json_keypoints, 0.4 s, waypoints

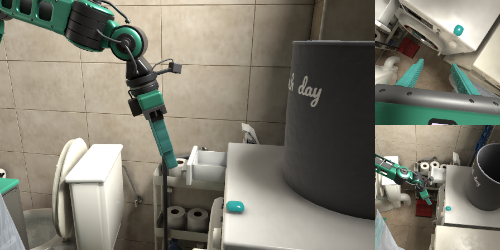R 196 -768 974, 7 -27 -96, -91 -42 5, 77. Camera -403 -910 1238, 95 15 -29, 16 -99 1
{"arm": {"points": [186.9, -735.1, 1088.8, 239.6, -747.8, 971.2, 151.7, -788.4, 976.2]}}

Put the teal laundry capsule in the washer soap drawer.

{"arm": {"points": [181.0, -865.2, 1026.8, 232.1, -902.4, 913.9, 135.5, -909.1, 913.9]}}
